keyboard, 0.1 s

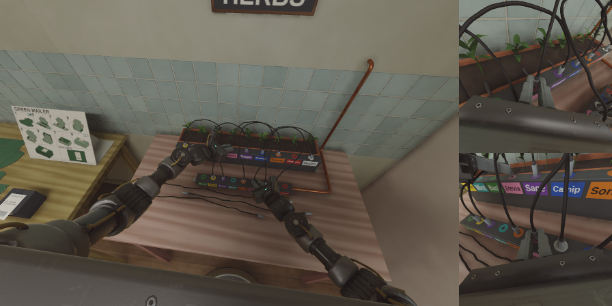R 122 743 425, -34 47 82, 92 0 39, 11. L 1 678 582, 65 47 59, 67 0 -74, 11. Base. Camera 803, 0 78 63, 100 0 0

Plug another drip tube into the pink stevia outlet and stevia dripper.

R> d1 f3 x11 L> f3 x11
